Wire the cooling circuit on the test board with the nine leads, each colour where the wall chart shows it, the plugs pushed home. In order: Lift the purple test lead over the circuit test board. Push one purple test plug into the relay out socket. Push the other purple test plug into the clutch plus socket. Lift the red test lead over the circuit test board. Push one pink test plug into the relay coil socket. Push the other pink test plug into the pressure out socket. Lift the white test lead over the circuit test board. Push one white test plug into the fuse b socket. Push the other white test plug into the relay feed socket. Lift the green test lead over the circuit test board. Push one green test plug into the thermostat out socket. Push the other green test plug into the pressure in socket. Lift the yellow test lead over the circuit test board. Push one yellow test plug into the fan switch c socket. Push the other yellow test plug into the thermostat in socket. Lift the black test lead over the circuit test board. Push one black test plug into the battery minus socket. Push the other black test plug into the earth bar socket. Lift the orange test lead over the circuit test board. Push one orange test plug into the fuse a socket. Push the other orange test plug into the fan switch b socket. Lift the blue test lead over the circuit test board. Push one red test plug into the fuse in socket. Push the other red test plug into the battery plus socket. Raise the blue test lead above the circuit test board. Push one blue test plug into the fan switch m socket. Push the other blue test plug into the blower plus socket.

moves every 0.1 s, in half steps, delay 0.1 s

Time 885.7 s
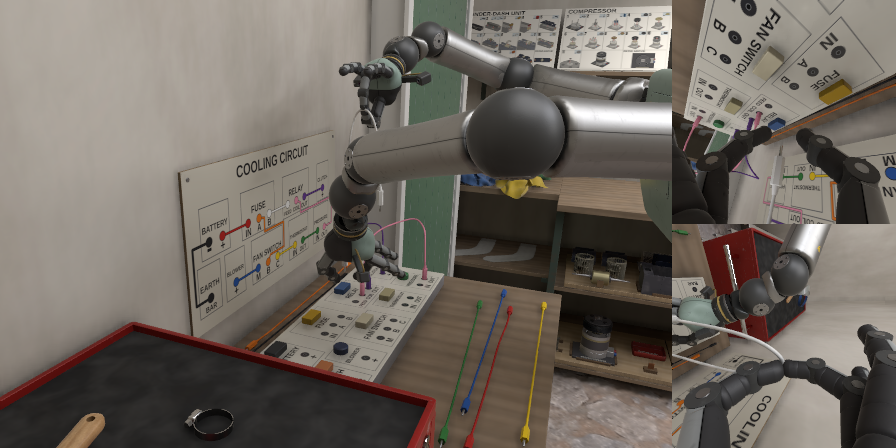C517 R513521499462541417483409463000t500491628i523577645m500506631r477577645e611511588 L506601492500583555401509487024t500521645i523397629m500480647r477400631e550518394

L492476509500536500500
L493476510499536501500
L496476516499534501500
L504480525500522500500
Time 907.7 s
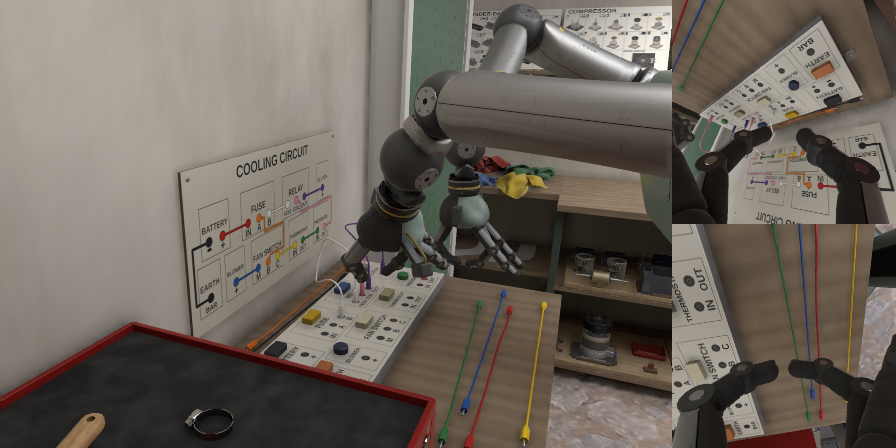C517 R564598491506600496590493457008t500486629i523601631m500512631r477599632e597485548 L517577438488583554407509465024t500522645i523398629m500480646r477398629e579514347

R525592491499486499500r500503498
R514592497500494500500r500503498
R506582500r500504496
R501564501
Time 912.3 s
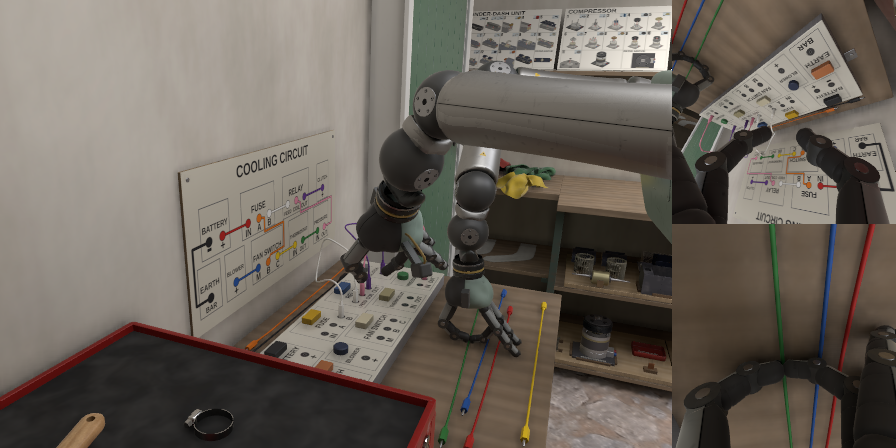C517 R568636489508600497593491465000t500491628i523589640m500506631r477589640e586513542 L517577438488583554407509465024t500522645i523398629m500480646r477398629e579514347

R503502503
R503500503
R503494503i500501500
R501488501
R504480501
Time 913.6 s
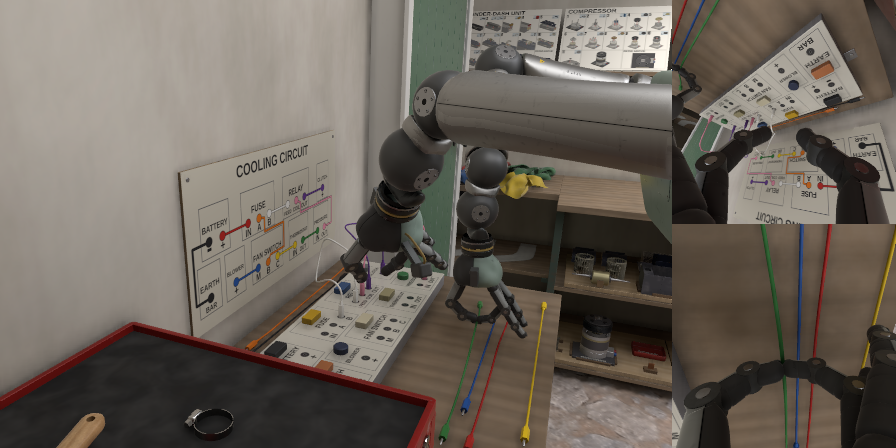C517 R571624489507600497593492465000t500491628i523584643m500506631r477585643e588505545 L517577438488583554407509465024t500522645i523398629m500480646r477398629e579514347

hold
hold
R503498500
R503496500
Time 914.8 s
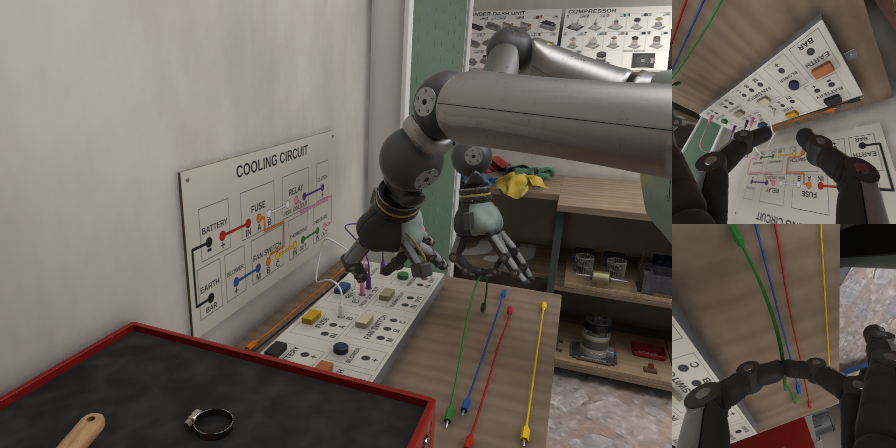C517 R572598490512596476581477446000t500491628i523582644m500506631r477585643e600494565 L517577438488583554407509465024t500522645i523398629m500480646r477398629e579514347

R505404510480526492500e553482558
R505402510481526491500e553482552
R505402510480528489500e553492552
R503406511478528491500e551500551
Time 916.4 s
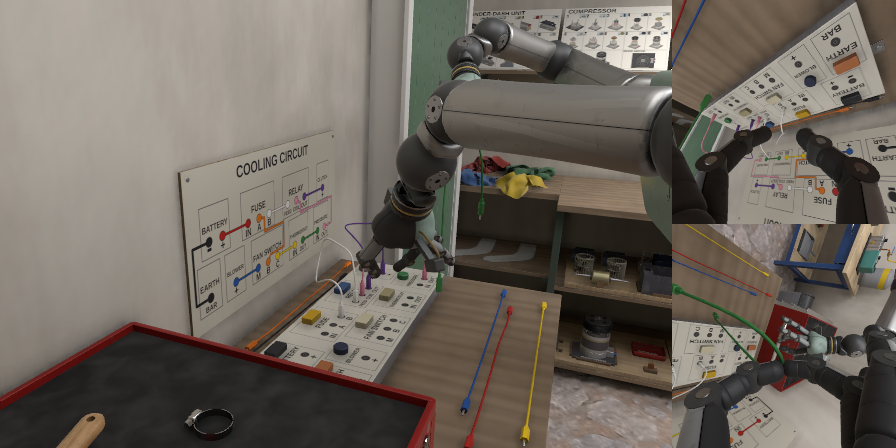C517 R563533508488561422513423437000t500491628i523582644m500506631r477585643e641501604 L524581451487584553407509463024t500522645i523398629m500480646r477398629e575514351

R476458538478528491500 L549518582
R478460535480526492500 L546516579501498501500e459490552
R480462533480526492500 L546518582e457486561
R480466530481524493500 L546516579500498500500
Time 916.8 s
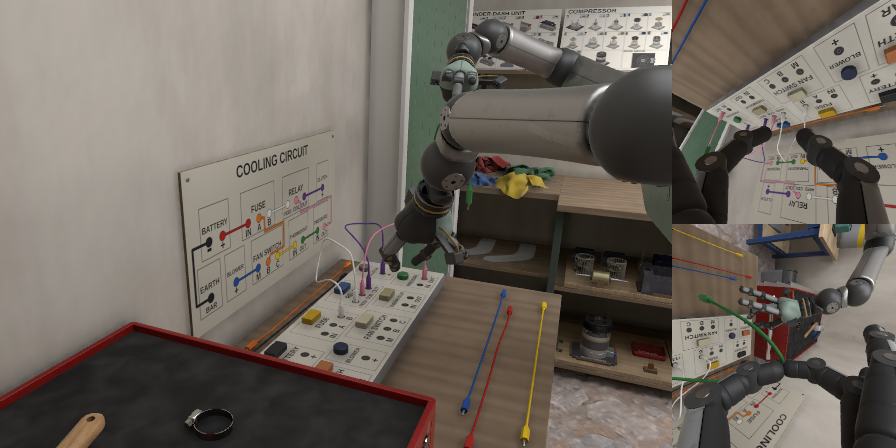C517 R557524516474550417495414449000t500491628i523582644m500506631r477585643e648505607 L534585469485584553408509461024t500522645i523398629m500480646r477398629e566512361

R482468527486520495500 L549520579500496500500
R486476520489516495500 L546518579
R493484510491510497500 L546518579501498499500
R501494501497504500500 L545518581501496499500e465500590
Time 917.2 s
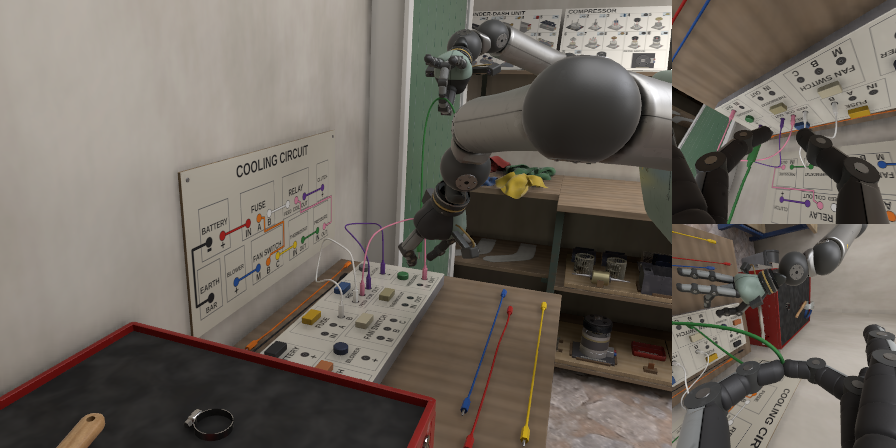C517 R553517522464542417484409461000t500491628i523582644m500506631r477585643e652508609 L543589486484584552409508459024t500521645i523398629m500480646r477398629e557511377

R503498497 L539522581e469504594
R503498497 L532526580501498501500e475510597
L513528568
L497530555
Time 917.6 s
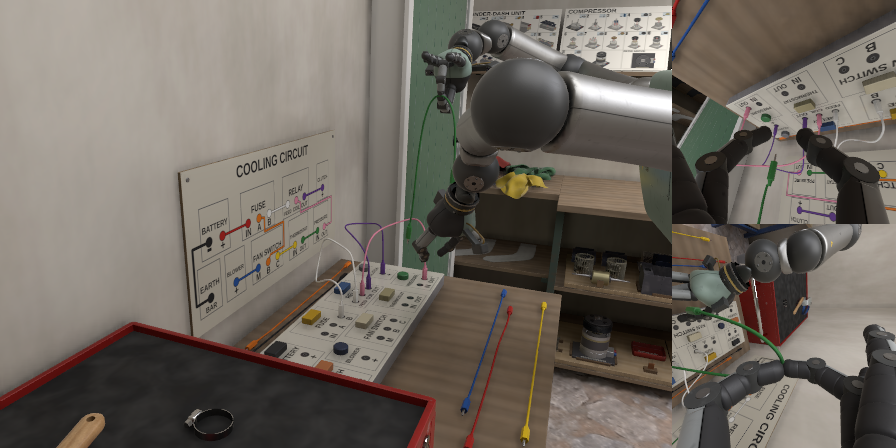C517 R552516523462541417483409463000t500491628i523582644m500506631r477585643e652508609 L551595505483584552410509457024t500521645i523398629m500480646r477398629e550512398

L489526541
L488522530
L493512516
hold
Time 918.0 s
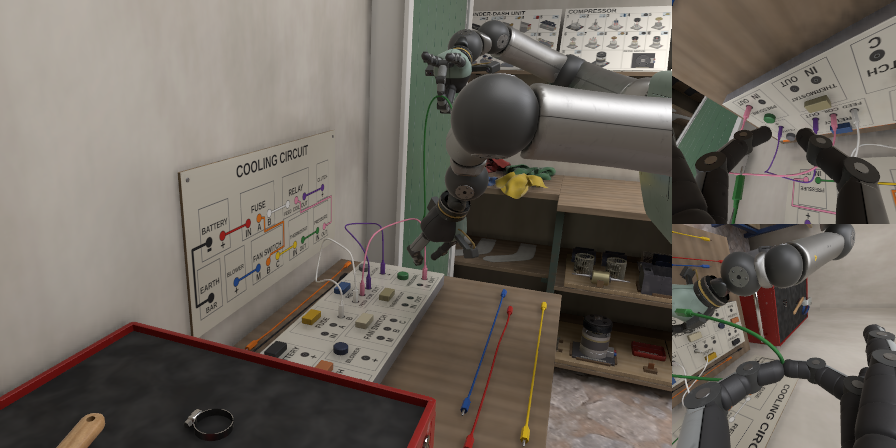C517 R552516523462541417483409463000t500491628i523582644m500506631r477585643e652508609 L549601515483584552410509457024t500521645i523398629m500480646r477398629e548516408

hold
hold
hold
hold
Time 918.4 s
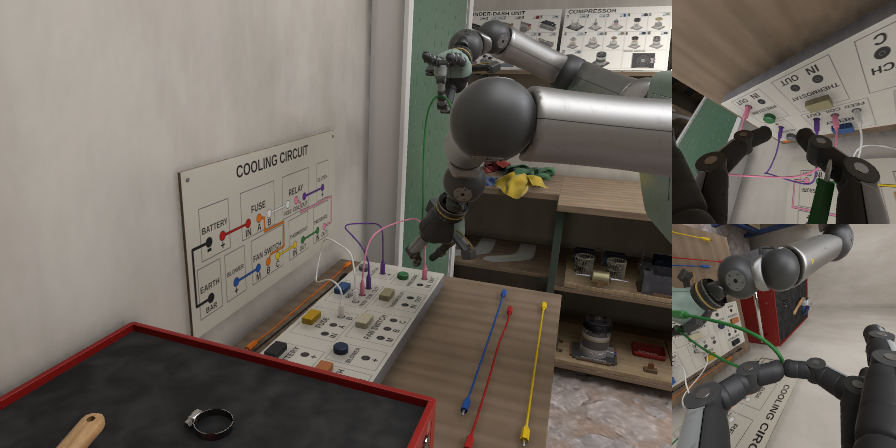C517 R552516523462541417483409463000t500491628i523582644m500506631r477585643e652508609 L549601516483583552410508457024t500521645i523398629m500480646r477398629e548517409

R501500496 L501498496
R501500493 L500498494
L500498494
hold
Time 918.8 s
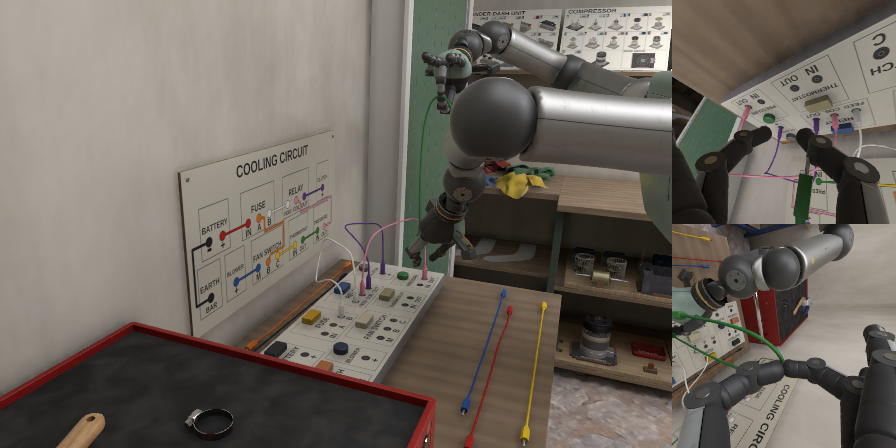C517 R552517523462541417483409463000t500491628i523582644m500506631r477585643e652509609 L549601515483583552410508457024t500521645i523398629m500480646r477398629e548517409

hold
hold
hold
hold
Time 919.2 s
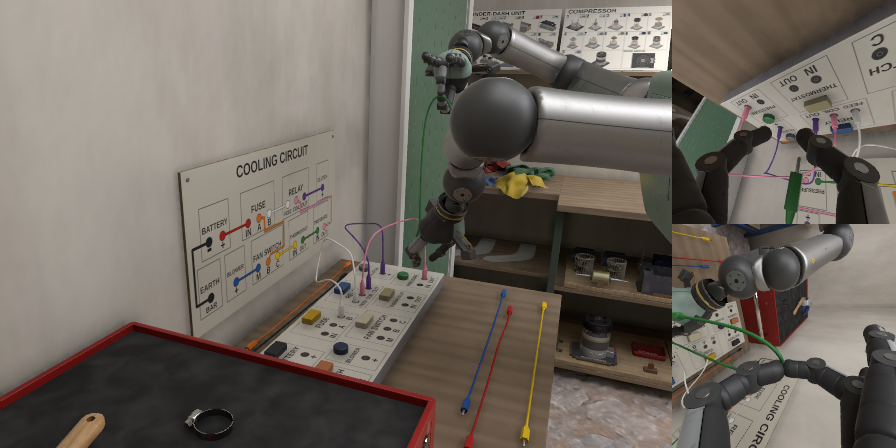C517 R552517522462541417483409463000t500491628i523582644m500506631r477585643e652509609 L549601515483583552410508457024t500521645i523398629m500480646r477398629e548517408

hold
hold
hold
hold
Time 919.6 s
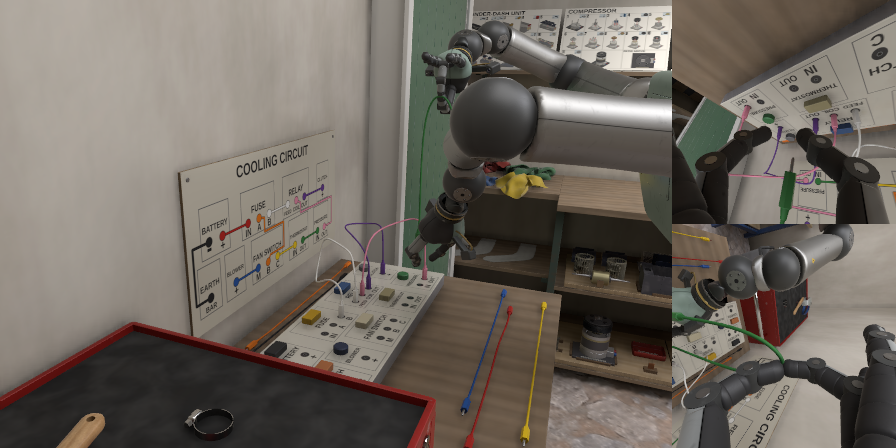C517 R552517522462541417483409463000t500491628i523582644m500506631r477585643e652509609 L549601515483583552410508457024t500521645i523398629m500480646r477398629e548517408

hold
hold
hold
hold
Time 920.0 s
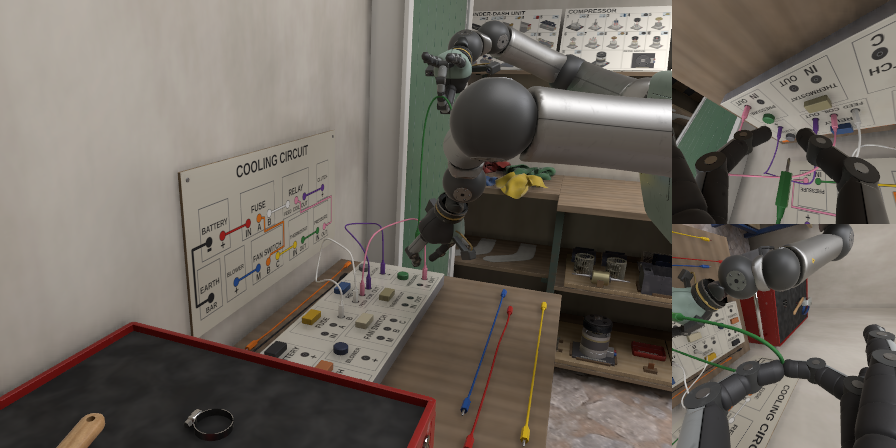C517 R552517523462541417483409463000t500491628i523582644m500506631r477585643e652509609 L549601515483583552410508457024t500521645i523398629m500480646r477398629e548517408

hold
hold
hold
hold
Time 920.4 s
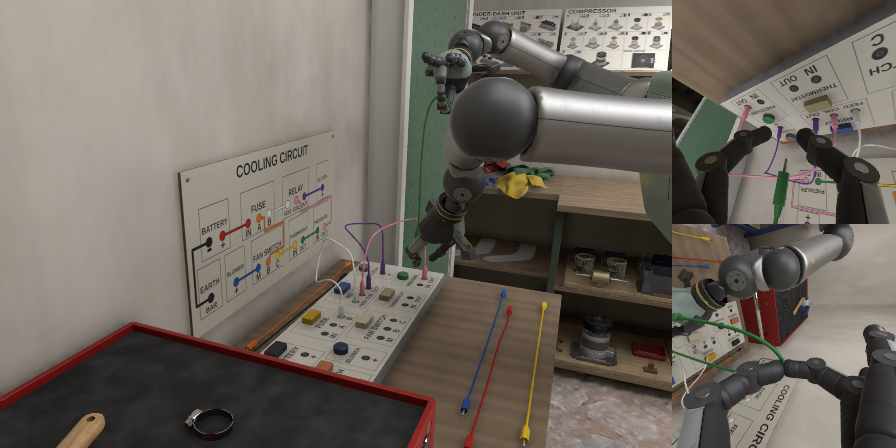C517 R552517522462541417483409463000t500491628i523582644m500506631r477585643e652509609 L549601515483583552410508457024t500521645i523398629m500480646r477398629e548517408

hold
hold
hold
hold
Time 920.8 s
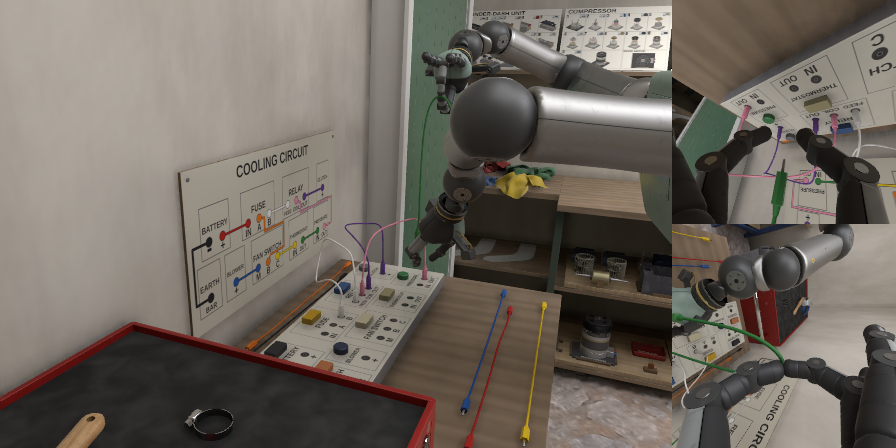C517 R552517522462541417483409463000t500491628i523582644m500506631r477585643e652509609 L549601515483583552410508457024t500521645i523398629m500480646r477398629e548517408

hold
hold
hold
hold
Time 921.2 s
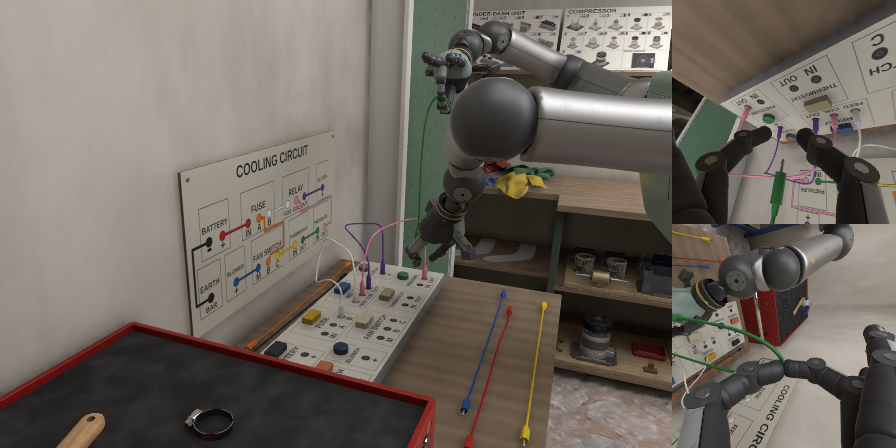C517 R552517523462541417483409463000t500491628i523582644m500506631r477585643e652509609 L549601515483583552410508457024t500521645i523398629m500480646r477398629e548517408

hold
hold
hold
L499492499500512500500
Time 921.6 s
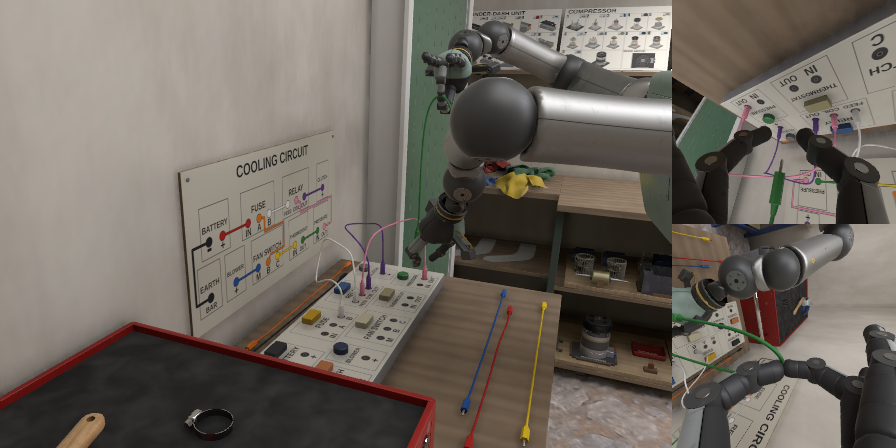C517 R552517523462541417483409463000t500491628i523582644m500506631r477585643e652509609 L549601515483583552410508457024t500521645i523398629m500480646r477398629e548517408

L493486499500524500500
L489482500500530500500
L489482500500534500500
L489482500500534500500e501490496
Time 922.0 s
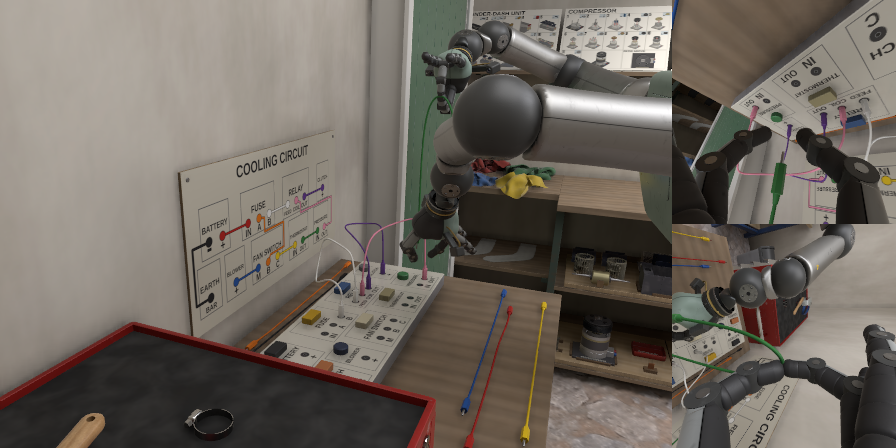C517 R552517522462541417483409463000t500491628i523582644m500506631r477585643e652509609 L547599516493584554404508474024t500521645i523397629m500480646r477398629e548516406

L490484502500534500500e501486501
L490482502500536500500e502484507
L492482503500534500500
L490482505500534500500
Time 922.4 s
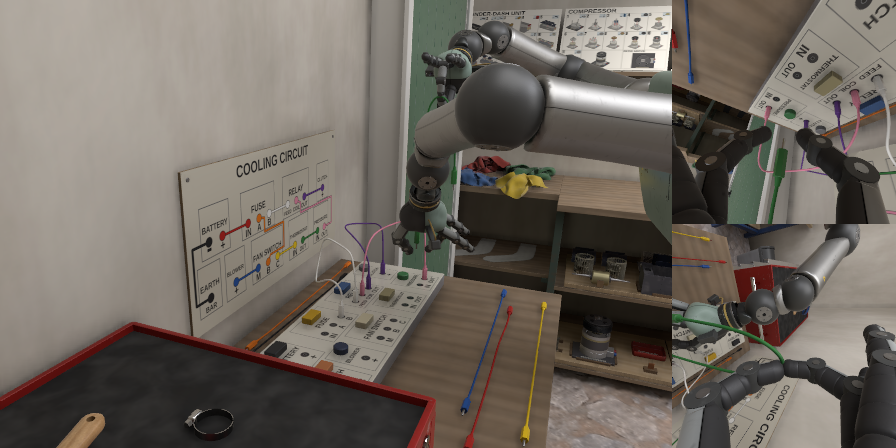C517 R552517523462541417483409463000t500491628i523582644m500506631r477585643e652509609 L545595516507584554400508500024t500521645i523398629m500480646r477398629e549513406

L492484506500534500500
L493480510500532500500
L496480516500528500500
L502482521500516500500
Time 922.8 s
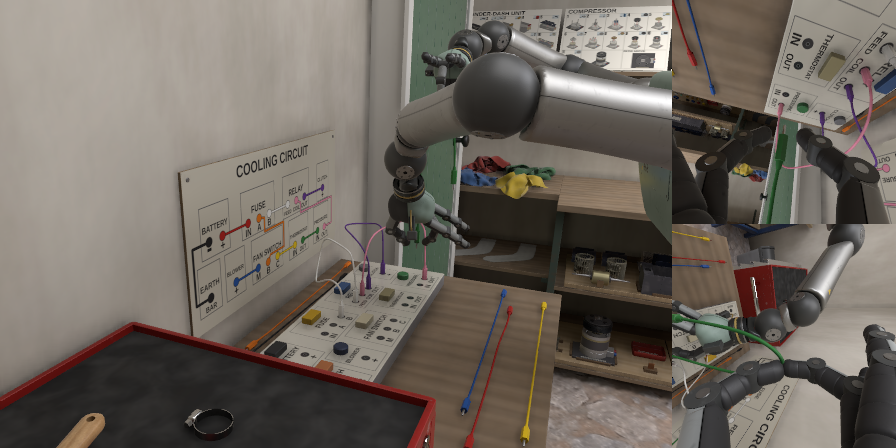C517 R552517522462541417483409463000t500491628i523582644m500506631r477585643e652509609 L543591519520584551403509525024t500521645i523398629m500480646r477398629e549510411

L508486524500506500500
L509492514
hold
hold
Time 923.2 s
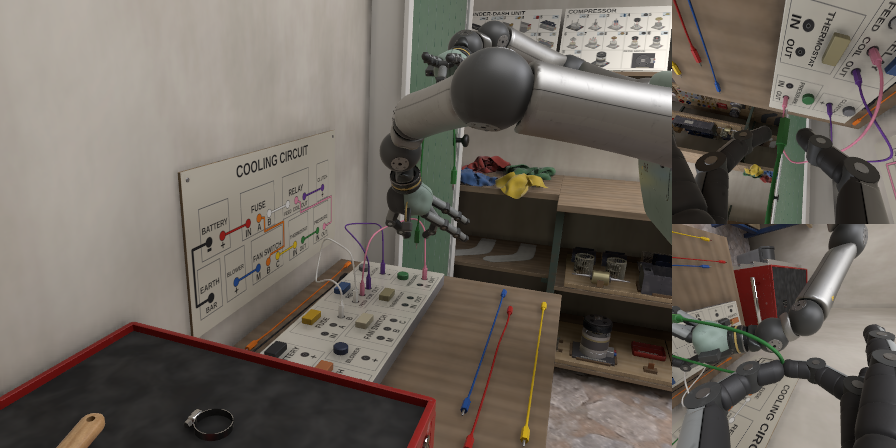C517 R552517523462541417483409463000t500491628i523582644m500506631r477585643e652509609 L544589523523584549405509530024t500521645i523398629m500480646r477398629e549509417

L500498497
Lt500498500m500501500
L503496500t500495500m500505500
L506496500t500495500
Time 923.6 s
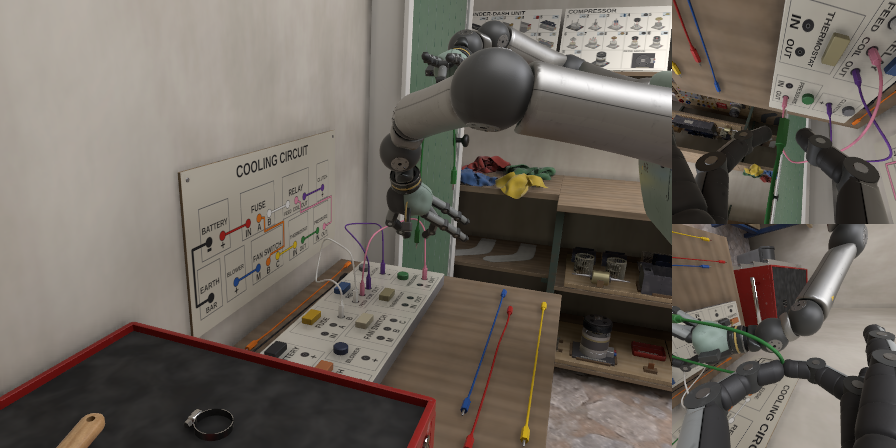C517 R552517522462541417483409463000t500491628i523582644m500506631r477585643e652509609 L544589523523584549405509530022t500521645i523398629m500481646r477398629e549509417

Lt500495500m500505500
Lt500495500m500505500
Lt500495500m500505500
L500500497t500495500m500505500
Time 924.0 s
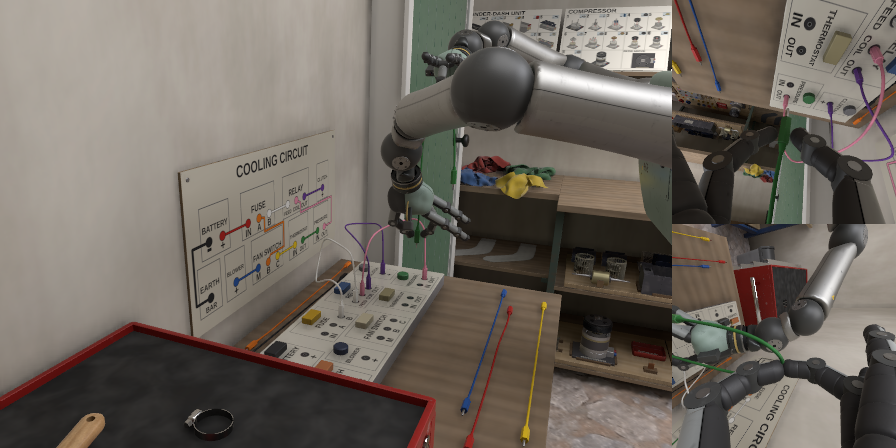C517 R552517523462541417483409463000t500491628i523582644m500506631r477585643e652509609 L544589523523584549405509530010t500515645i523398629m500487647r477398629e549509417

Lt500495500m500505500
R503500497 L503502497503498500500t500491496i500502502m500514494r500502502
R500510497 L503508497503488500500t500483491i500506505m500527485r500506505
R500524497 L501516496500478500500t500476485m500537475
